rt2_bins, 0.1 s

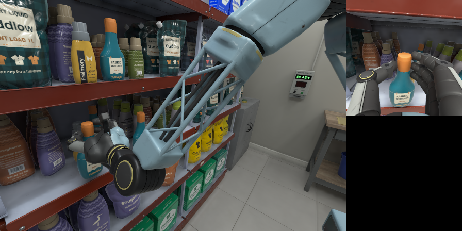R 873 118 192, 97 -25 -5, -25 -97 0, 31, tips 0 -28 175, 30 25 177, 0 26 178, -30 29 178. Base. Camera 418 406 444, 44 -83 -35, -87 -49 6

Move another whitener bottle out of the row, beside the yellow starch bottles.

0 134 131 125 129 128 128 228 128 128 128 128 128 128 128 128 128 128 128 128 128 128 128
